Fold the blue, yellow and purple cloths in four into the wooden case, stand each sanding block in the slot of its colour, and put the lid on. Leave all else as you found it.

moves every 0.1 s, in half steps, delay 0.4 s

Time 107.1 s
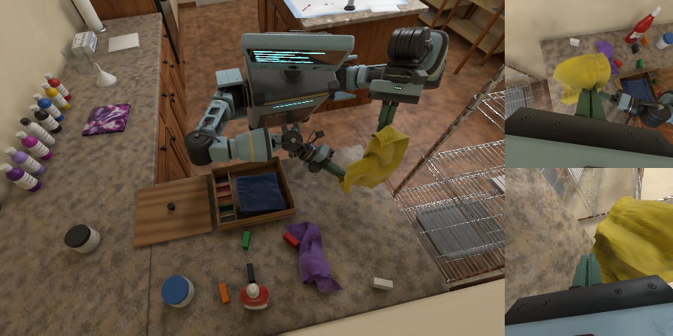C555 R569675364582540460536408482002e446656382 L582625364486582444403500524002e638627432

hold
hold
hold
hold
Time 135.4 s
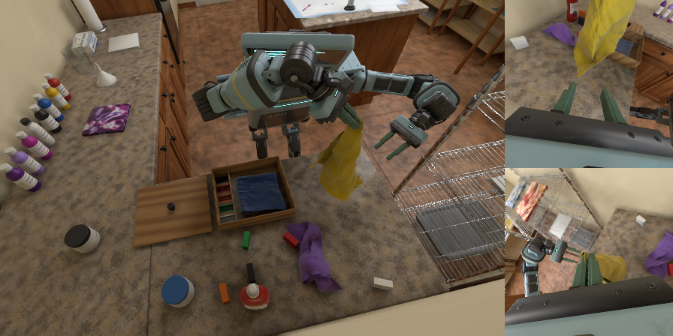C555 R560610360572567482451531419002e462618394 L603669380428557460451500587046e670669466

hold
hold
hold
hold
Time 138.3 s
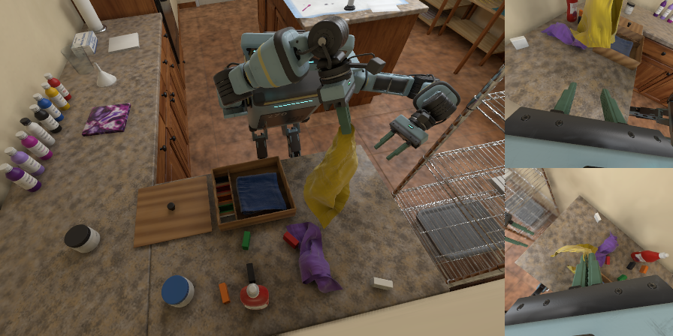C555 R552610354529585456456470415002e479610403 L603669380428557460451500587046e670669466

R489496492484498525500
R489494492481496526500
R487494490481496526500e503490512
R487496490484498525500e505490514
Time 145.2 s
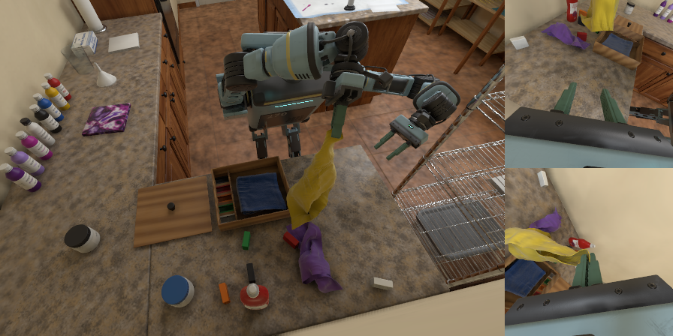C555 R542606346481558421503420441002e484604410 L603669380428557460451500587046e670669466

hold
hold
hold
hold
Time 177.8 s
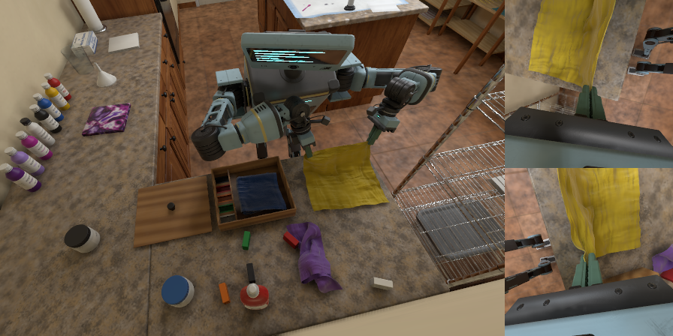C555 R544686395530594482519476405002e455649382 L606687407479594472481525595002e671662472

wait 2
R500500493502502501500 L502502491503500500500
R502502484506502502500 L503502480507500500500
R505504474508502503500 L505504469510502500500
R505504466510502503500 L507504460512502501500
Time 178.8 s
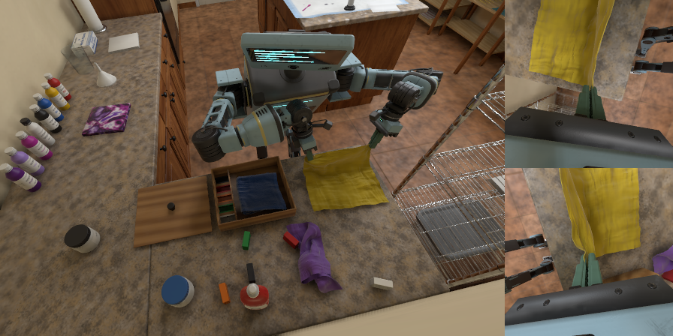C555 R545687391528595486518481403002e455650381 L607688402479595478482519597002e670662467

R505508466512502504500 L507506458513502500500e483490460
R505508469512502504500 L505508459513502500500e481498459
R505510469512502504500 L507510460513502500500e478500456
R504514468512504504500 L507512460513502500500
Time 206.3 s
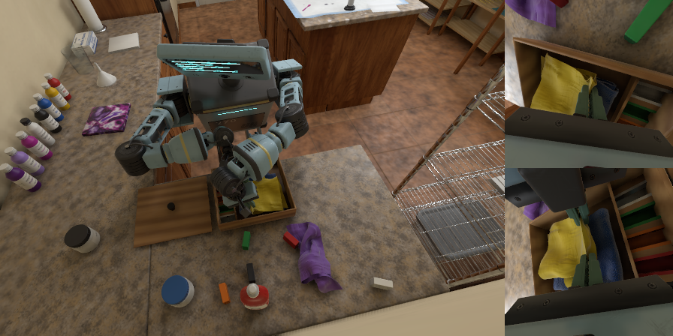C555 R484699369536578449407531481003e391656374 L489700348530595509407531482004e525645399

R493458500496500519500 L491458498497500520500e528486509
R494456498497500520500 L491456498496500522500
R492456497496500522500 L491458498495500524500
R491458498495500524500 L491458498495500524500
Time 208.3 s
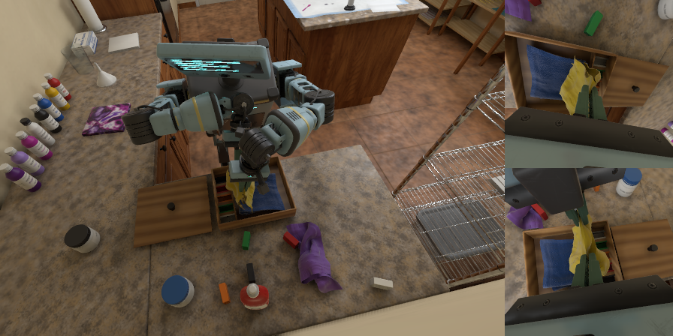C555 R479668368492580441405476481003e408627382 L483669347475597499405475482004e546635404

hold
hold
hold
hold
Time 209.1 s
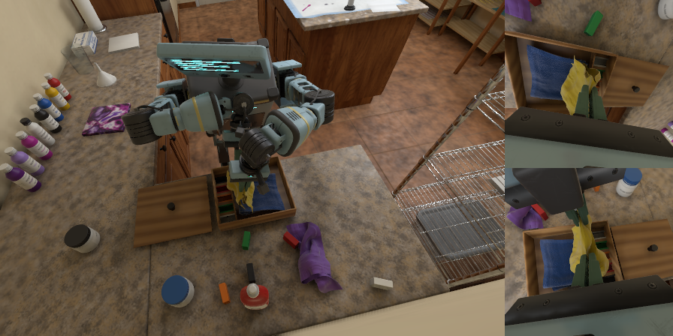C555 R479668368492580441405476481003e408627382 L483669347475597499405476482004e546635404

R472504494497500508500 L472506494498498509500e491498498
R468506493497500510500e481484509 L465506494497498510500e490504497
R469510495498500513500e486478512 L469510495497500510500e496514495
R480514497498500513500e497484510 L480516497498500513500e512516494
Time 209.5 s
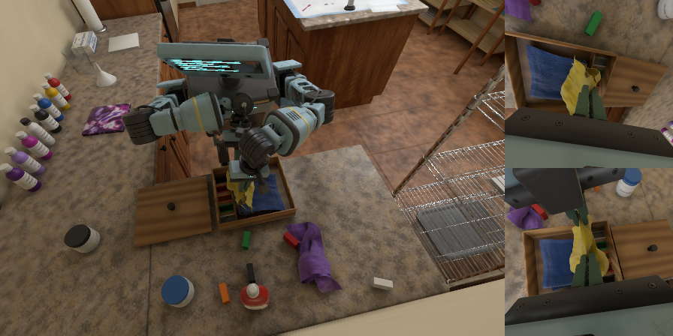C555 R478668368491580441405475481003e408627382 L482670347475597499405475482004e546635404

R500518500497500510500e516492505 L502518501499500512500
R520520503498500506500 L522520504500500507500
R531516505 L531516505499500504500
R534512508 L532510507
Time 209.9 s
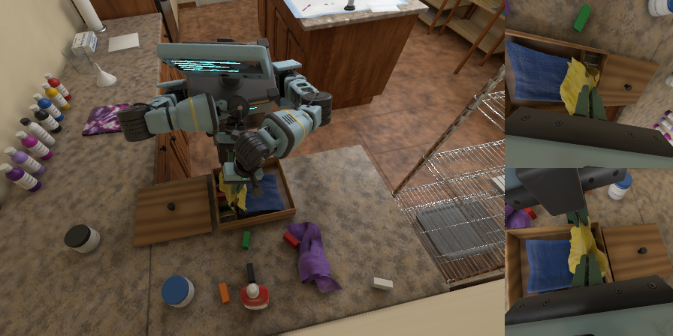C555 R472670367485578439407468481003e404625383 L476671346469595497407469481004e544636403

R534510508 L532508507
R534508508 L534508508
R532508507 L534510508
R532510507 L532510507
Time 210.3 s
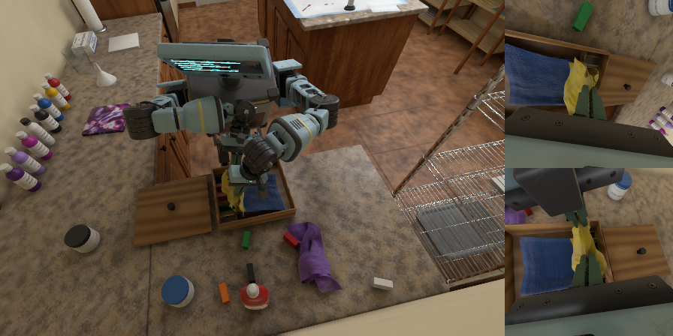C555 R475673367481576438409463482003e410624383 L479675347463593496409463482004e551640403

R532514507 L532512507
R532514507 L532514507
R532516507499500502500 L531516505e529502514
R531516505 L531516505e526502512
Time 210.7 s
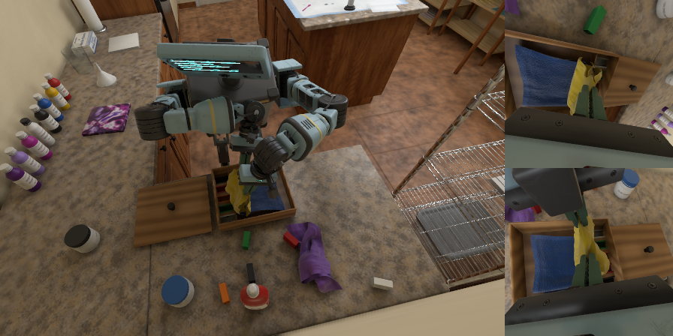C555 R482675369481576438409463482003e417626383 L486677348463593496409463482004e559641405

R531516505 L531516505
R530518507 L530518507
R528522506e528508506 L528522506
R526524505501500498500e525508506 L526524505
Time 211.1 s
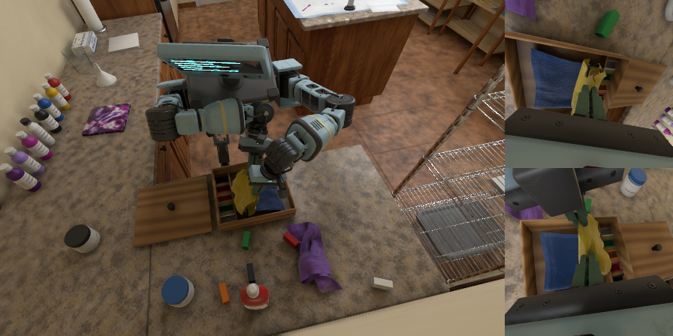C555 R489679370481576438409463482003e425628384 L493681350463593496409463482004e565643407

R524524505 L525524503501500498500
R524526505 L524524505
R524526505 L524526505500500497500
R522528504500500497500 L524528505
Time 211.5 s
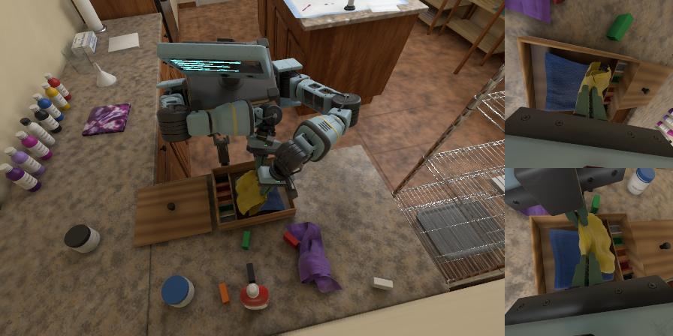C555 R496683371481576438409462482003e432630385 L500685351463593496409463482004e571645410

R519530504 L519530504
R516530505e516530495 L518530503501500498500
R516532505501500498500e516544489 L516532502
R515532504e514550488 L513530502
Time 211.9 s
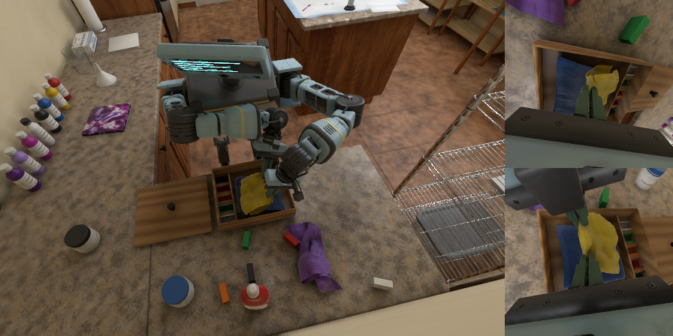C555 R501689372481576438409463482003e438633386 L505690352464593497408464482004e575648412

R512526501e509538492 L510526503
R507520500e506528495 L509518502
R503510502 L504508501500500497500
L502502501
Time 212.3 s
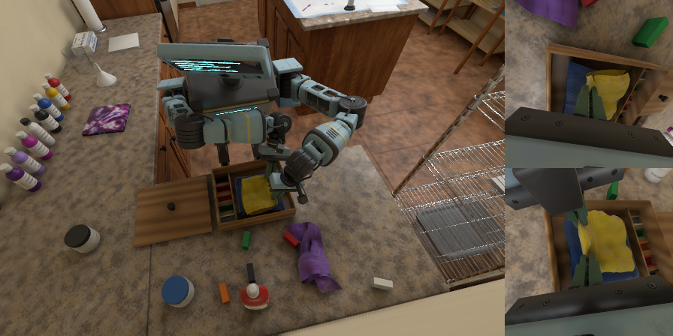C555 R505695373483577438408465482003e442640385 L509697353465594497408465482004e578651413

L500500500500500500500
L500500500
L500500500
R504508501e504514498 L504508501
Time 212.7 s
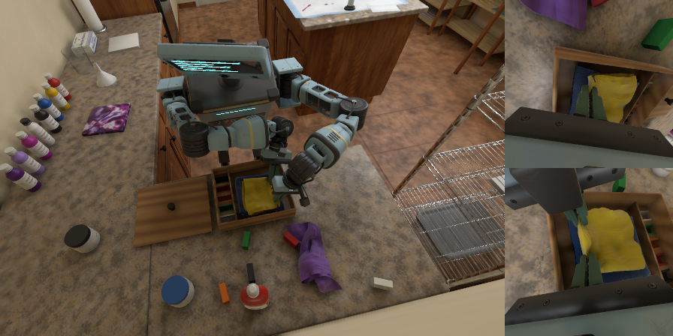C555 R507700374483577438408465482003e444646383 L511701353466594497408466481004e580653414

R508514503500498497500e505522496 L507514500499500502500
R506512502 L506510499
R501504498500500500500
R500500500 L501500498
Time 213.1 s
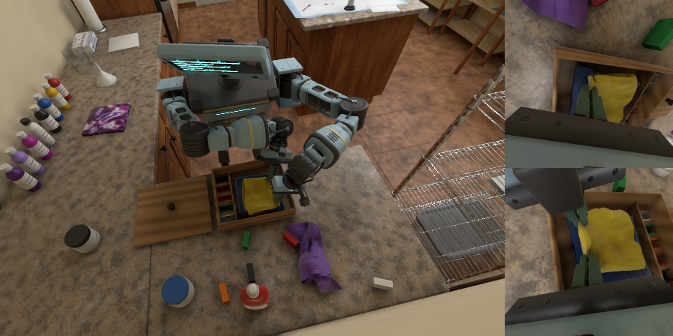C555 R507700374483577438408465482003e444646383 L511701353466594497408466481004e580653414

hold
R500500500
R500500500500500500519 L500502500500500500518
hold
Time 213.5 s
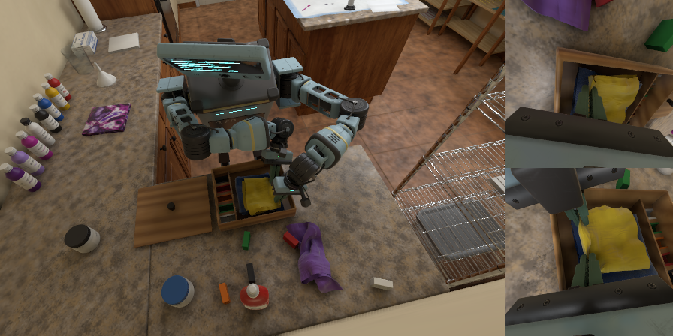C555 R508702374485577438408466481003e444649383 L512703354465594497408465482004e581654414

hold
hold
hold
hold
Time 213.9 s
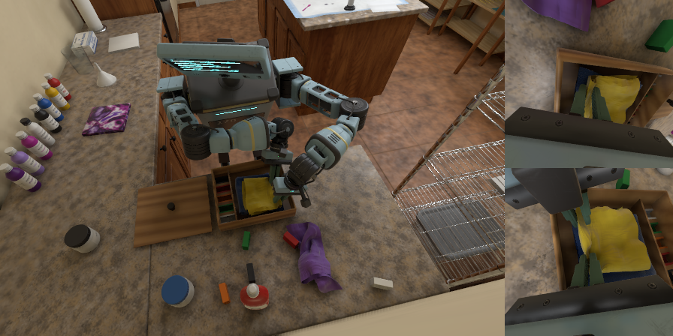C555 R508702374485577438408466481019e444649383 L512703353465594497408465482022e581655414

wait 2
R504490501501500498500 L506490499501500496500
R508478503502500494500 L510476500502500491500
R514464505503500490500 L516462499503500490500e488466499
R516454505502502487500 L517454497502500487500
R515450504501502488500 L518450493504500485500
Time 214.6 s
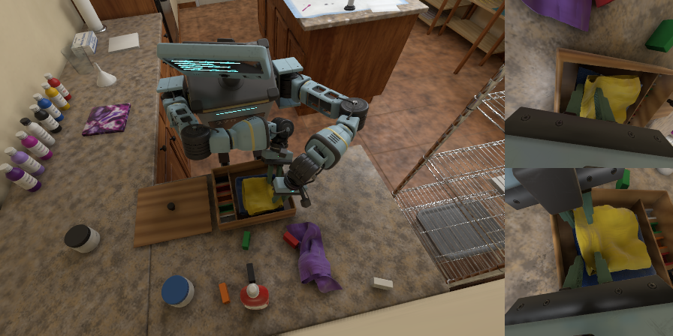C555 R509701374485577438408466481022e444649383 L513703353466594497408466482022e581655414

R512450501501500488500e490460507 L516450489502500487500
R510448500502500487500e484446511 L512450484502500487500
R509448502504500488500e486450512 L510450483502502487500
R509450502504500488500e486456512 L511452481502502487500
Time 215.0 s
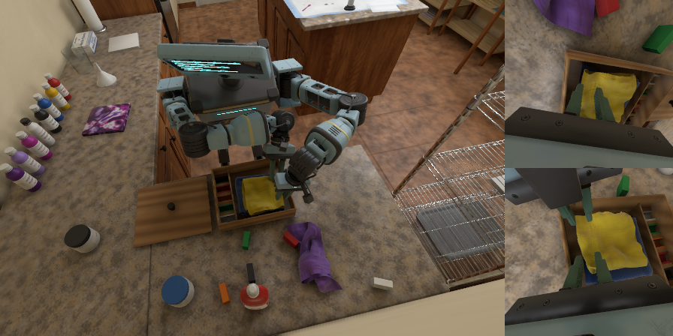C555 R512693375490579440405474482022e443646383 L516694353474597498405474481022e578648414

R508450499502500487500e484460511 L513452480501500488500
R508450499501500488500e485474506 L511450481501498488500
R507450500501500488500 L510452483501500488500
R507460500502500491500 L508460486503500490500
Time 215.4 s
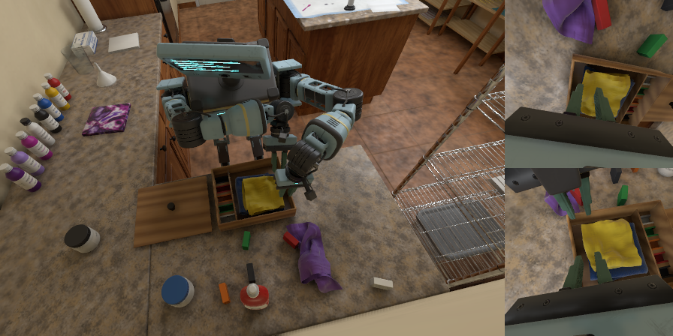C555 R514682375497581441403483481022e441637385 L519683350484599501403484481022e572641412

R504472501502500494500 L507472490502500494500
R503486500 L505486494501500496500
hold
hold
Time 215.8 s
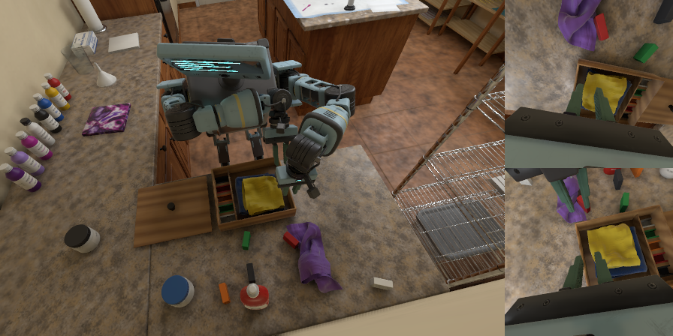C555 R515671376505582442402492481022e438630387 L521673346492600502402493481022e564635410

hold
hold
L502508494497508500512
L502516487497516498500
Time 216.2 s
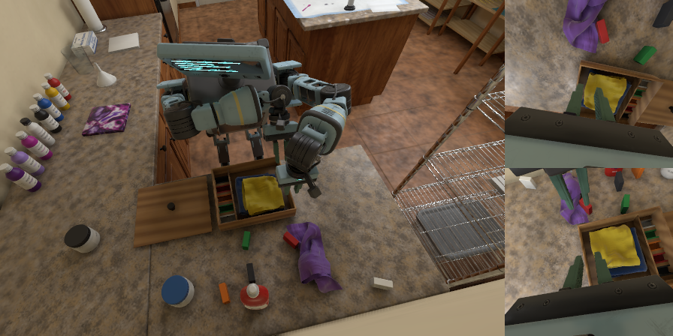C555 R516668375506582443402494481022e437629387 L522670345495600503402495480022e560634409

L504524478497526498500
L505530469495532496500
R500500500 L507532468494534495500
L505532469494536495500
L504532471494536495500e490514493
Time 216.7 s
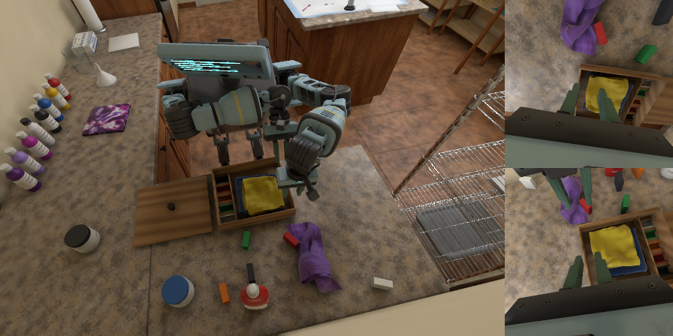C555 R516668376506582443402494481022e437629387 L522672343496600502401496489034e560635408

L505536474492534497500e496510495
L503544475494534495500e498520493
L504552478495532496500e498528489
L500558483497532498500
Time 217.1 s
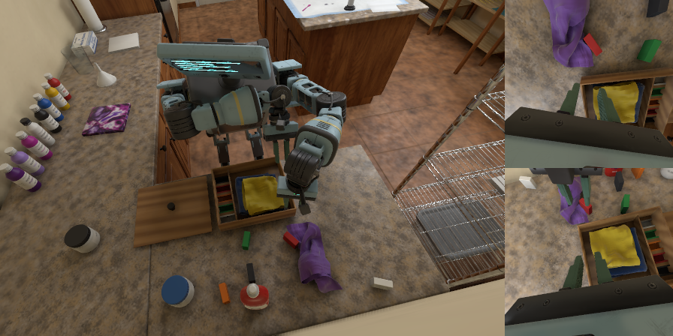C555 R516668376506582443402494481022e438629387 L524679336499600498401499516034e557639405

L498560489498530499500
L499552492498524499500
L499536494498518499500
L500518497
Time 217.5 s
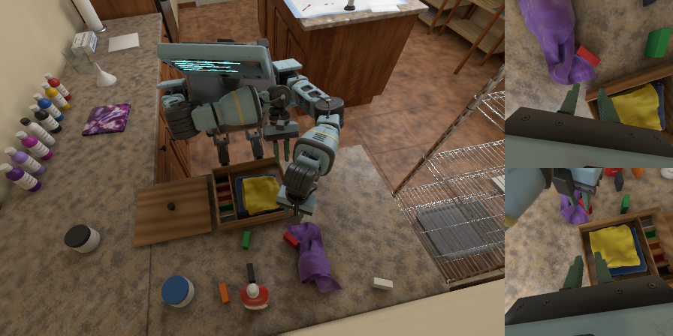C555 R516668376506582443402494481022e438629387 L525689331501600494409503541034e556643403

L500506500
hold
hold
L500504500
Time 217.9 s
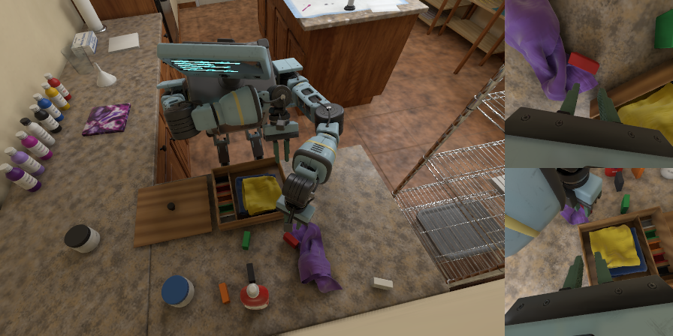C555 R516668376506582443402494481022e438629387 L524700329501600493417505556034e557649402

L500510500502500501500
L502518501504500501500
L502522501504498501500
L500526500504498501500
L501526498504498501500
L501524498504500501500
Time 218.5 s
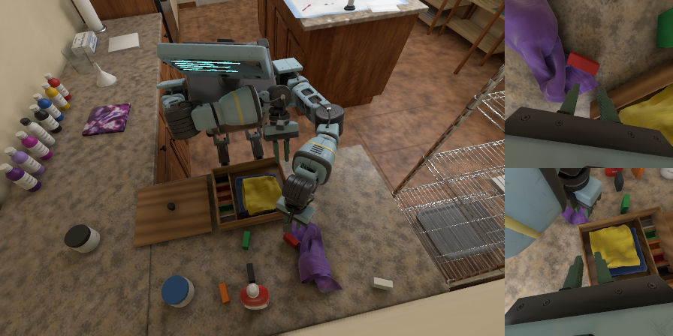C555 R516668376506582443402494481022e438629387 L524701329501600493417504555034e557650402

L501522498504500501500
L503518500503498500500
L502514501503498500500
hold
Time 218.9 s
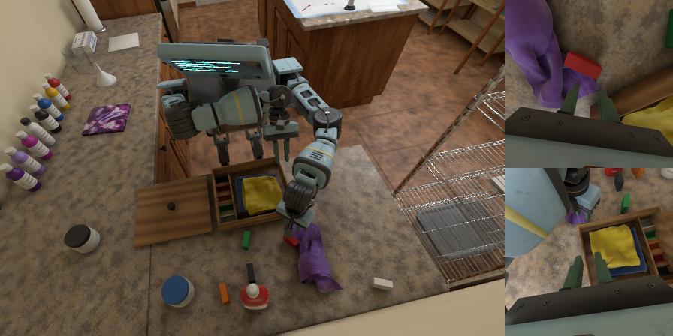C555 R516668376506582443402494481022e438629387 L525706329500600497416502554034e556654401

hold
hold
hold
hold
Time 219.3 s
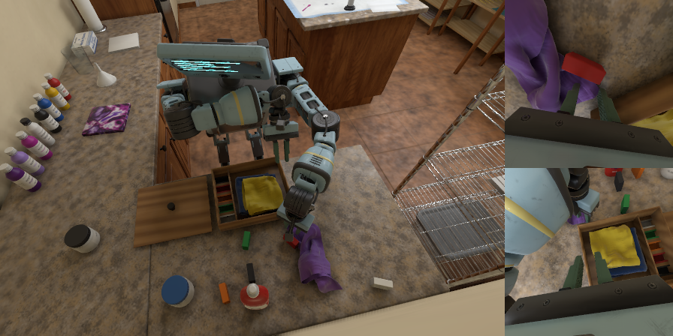C555 R516668376506582443402494481022e438629387 L525710329500600500416500554034e554656400

L498502499
L498506499
L500508500
L502506501
L500506500
L500506500
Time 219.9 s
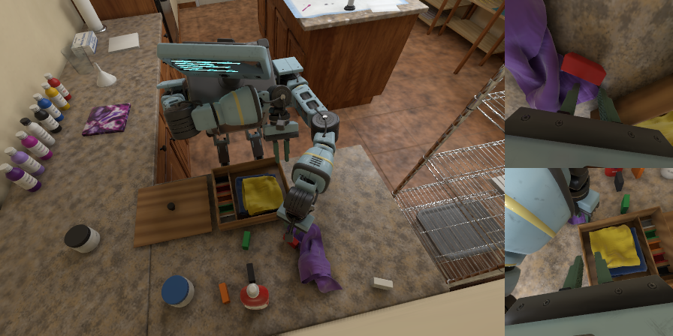C555 R516668376506582443402494481022e438629387 L525711329500600500416500554034e554656400

L500506500
L500508500
hold
hold
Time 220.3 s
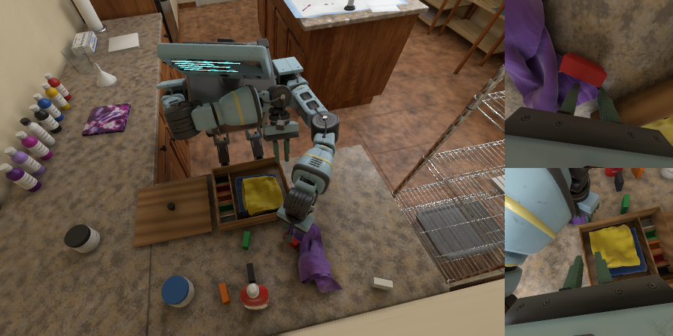C555 R516668376506582443402494481022e438629387 L525712329500600500416500554034e554657400

L500506500
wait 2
L500506500500500500497
L500506500500500500508
L501506498500500500497
hold
L500508500
L500506500500500500497
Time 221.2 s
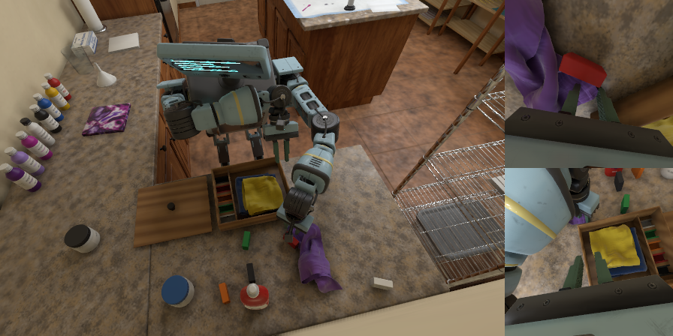C555 R516668376506582443402494481022e438629387 L525712329500600500416500554031e554657400

hold
L500508500500500500497
hold
L500506500502500501497
